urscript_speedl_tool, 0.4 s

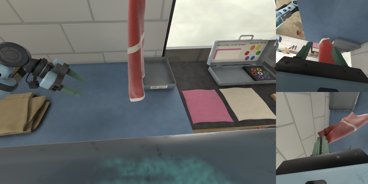R 10 8 407, -17 71 69, 25 71 -66, 4. L -239 357 307, 64 77 6, -9 0 100, 69. Base. Head -4 52. Camera 1423, 0 79 62, 100 0 0

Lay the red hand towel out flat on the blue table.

speedl(in_tool([-0.011, 0.006, -0.009, 0.01, -0.27, -0.26]), a=5) # right
rq_move(250) # right
speedl(in_tool([0.018, 0.006, 0.002, -0.01, -0.18, 0.01]), a=5) # left
rq_move(96) # left
set_base([0.000, 0.000, 0.000])
set_head([0.00, 0.00])
